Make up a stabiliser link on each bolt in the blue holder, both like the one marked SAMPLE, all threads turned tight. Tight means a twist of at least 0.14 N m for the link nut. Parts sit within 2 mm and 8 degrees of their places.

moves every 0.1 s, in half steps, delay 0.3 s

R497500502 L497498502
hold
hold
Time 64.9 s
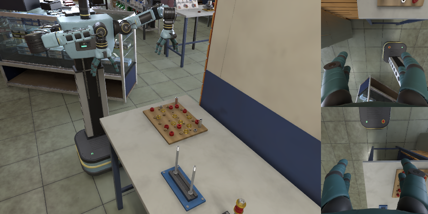C534 R431641541500600500588500547112t519434631i519566631m481566631r481434631e357598524 L518631600500600500412500453112t519566631i519434631m481434631r481566631e504590674

hold
R497498499
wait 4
Lt500499500i500501500m500501500r500499500
L497494502t500488500i500512500m500512500r500488500
L497488502
Lt500489500i500511500m500511500r500489500
Lt500489500i500511500m500511500r500489500
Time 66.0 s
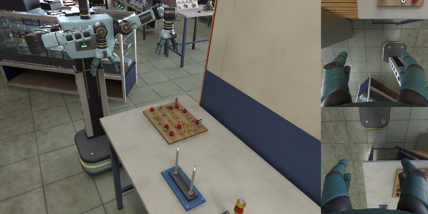C534 R431641541500600500588500547112t519434631i519566631m481566631r481434631e357598524 L518631600500600500412500453112t519565631i519435631m481435631r481565631e504590674

Lt500489498i500511500m500511500r500489500
Lt500489494i500511496m500511496r500489496
Lt500487486i500511490m500511490r500489490
Lt500484483i500515484m500515484r500485484
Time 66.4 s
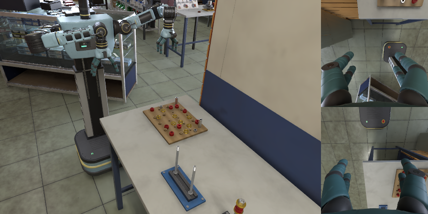C534 R431641541500600500588500547112t519434631i519566631m481566631r481434631e357598524 L518630600500600500412500453085t519550631i519449631m481449631r481551631e503589674

Lt500487486i500515484m500515484r500485484
Lt500491491i500512487m500512487r500488487
L494496502t500497496i500507491m500507491r500493491
Lt500499498i500503496m500503496r500497496
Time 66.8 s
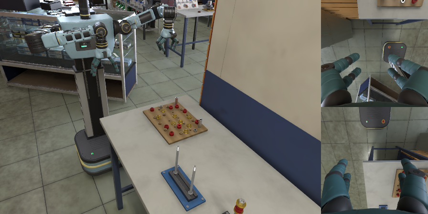C534 R431641541500600500588500547112t519434631i519566631m481566631r481434631e358598524 L518630600500600500412500453051t519531617i519465621m481465621r481535621e503589674

Li500499500m500499500r500501500
L495498503t500497498i500503499m500503499r500497499
Lt500499500i500501500m500501500r500499500
Lt500498499i500504498m500504498r500496498
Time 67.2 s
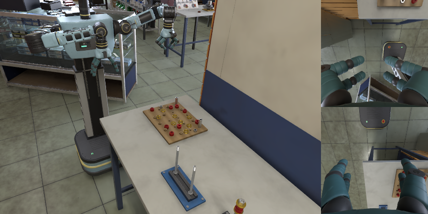C534 R431641541500600500588500547112t519434631i519566631m481566631r481434631e357598524 L518630600500600500412500453036t519526610i519474611m481474611r481526611e503589674

Lt500501500i500500499m500500499r500500499
Lt500501500
R497494502 L497494502
R497482502e500482500 L497480502i500499500m500499500r500501500e501480497
R497462502e500464500 L497462502e501462497
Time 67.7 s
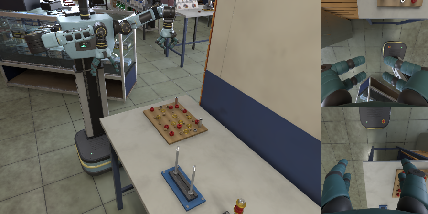C534 R431641541500600500588500547112t519434631i519566631m481566631r481434631e357598524 L518630600500600500412500453033t519525609i519476610m481476610r481524610e503589674

R497446502e500448500 L497444502e499444498
R496438500e501442502 L497438502e499438498
R496440500e503444501 L497440502e501440497
R497452499e502452499 L498452501e502450499
